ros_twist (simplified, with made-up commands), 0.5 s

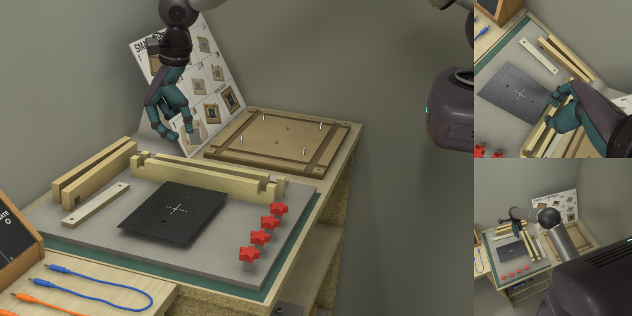R 611 168 163, -52 -1 -86, 86 -1 -52, 24, tips 15 27 124, 23 66 125, 6 66 125, -10 41 66, -21 39 60. Base. Camera 134 1229 630, 29 -87 -41, -94 -34 4

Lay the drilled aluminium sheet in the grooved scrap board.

twist: {linear: {x: 0.060, y: 0.104, z: -0.130}, angular: {x: 0.01, y: 0.11, z: 0.00}}
gripper: {position: 0.024}
thumb: {thumb_x: 0.000, thumb_y: 0.000, thumb_z: 0.000}
index: {index_x: 0.000, index_y: 0.000, index_z: 0.000}
middle: {middle_x: 0.000, middle_y: 0.000, middle_z: 0.000}
ring: {ring_x: 0.000, ring_y: 0.000, ring_z: 0.000}
little: {little_x: 0.000, little_y: 0.000, little_z: 0.000}
cmd_vel: {linear: {x: 0.000, y: 0.000}, angular: {z: 0.000}}
